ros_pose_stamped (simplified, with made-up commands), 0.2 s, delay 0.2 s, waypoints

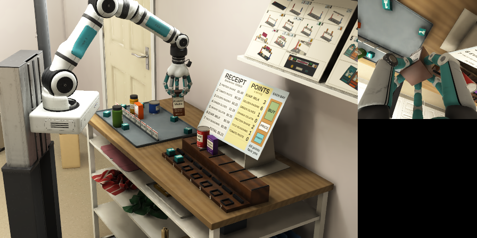R 497 362 233, -3 3 -100, 17 -99 -4, 41, tips 0 -31 147, 33 -10 146, 14 23 145, -14 23 145, -31 -10 146. Base. Camera 746 -1948 1003, -10 93 -36, 99 10 0
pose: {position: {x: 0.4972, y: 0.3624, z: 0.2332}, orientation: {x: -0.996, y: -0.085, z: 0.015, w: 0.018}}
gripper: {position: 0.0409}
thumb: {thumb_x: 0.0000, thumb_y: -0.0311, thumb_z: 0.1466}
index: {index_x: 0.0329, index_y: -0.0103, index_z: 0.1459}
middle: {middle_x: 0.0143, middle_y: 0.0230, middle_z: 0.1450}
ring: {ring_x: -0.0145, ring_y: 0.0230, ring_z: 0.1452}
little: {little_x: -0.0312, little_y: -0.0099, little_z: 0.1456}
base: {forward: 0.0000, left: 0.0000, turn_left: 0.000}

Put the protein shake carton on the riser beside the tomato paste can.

pose: {position: {x: 0.5429, y: 0.2828, z: 0.2424}, orientation: {x: -0.977, y: 0.208, z: 0.009, w: 0.043}}
gripper: {position: 0.0260}
thumb: {thumb_x: 0.0000, thumb_y: -0.0111, thumb_z: 0.1366}
index: {index_x: 0.0069, index_y: -0.0023, index_z: 0.1329}
middle: {middle_x: 0.0094, middle_y: 0.0010, middle_z: 0.1340}
ring: {ring_x: -0.0094, ring_y: 0.0010, ring_z: 0.1342}
little: {little_x: -0.0068, little_y: -0.0039, little_z: 0.1341}
